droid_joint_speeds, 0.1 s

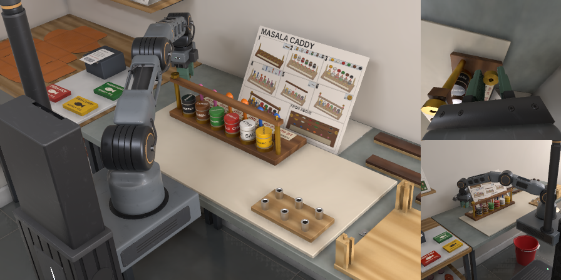R joints -35 62 43 0 74 -78, 578 359 122, 1 0 -100, 92 39 1, 27. Torso joints 504. Base. Camera -656 -1101 1096, 56 62 -55, 70 -71 -9

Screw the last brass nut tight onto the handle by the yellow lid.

[0.23, -0.76, 0.98, 0.01, -0.25, -0.59, 1.00, 0.000, 0.000, 0.000, 0.00]
